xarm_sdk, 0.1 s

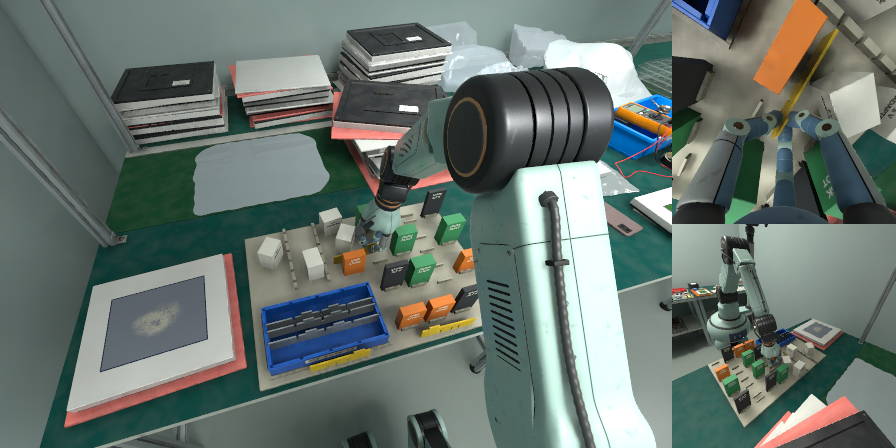R 491 -24 800, -2 18 -98, 100 6 0, 0, tips 0 -9 147, 6 4 146, -6 5 146. Base. Camera 53 190 1437, 63 -17 -76, -26 -96 0
arm.set_servo_cartesian([491.3, -24.1, 800.2, -179.7, -10.3, 93.6])
arm.set_gripper_position(1)
arm.move_thumb(0.0, -9.3, 146.8)
arm.move_index(6.1, 4.5, 146.1)
arm.move_middle(-5.6, 4.7, 146.3)
base.move(0.0, 0.0, 0.0)

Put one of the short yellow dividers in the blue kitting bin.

arm.set_servo_cartesian([491.3, -24.1, 826.2, -179.7, -10.3, 93.6])
arm.set_gripper_position(0)
arm.move_thumb(0.0, 2.7, 140.2)
arm.move_index(-5.9, -3.5, 138.2)
arm.move_middle(7.2, -4.9, 136.9)
base.move(-0.2, 0.0, 0.0)
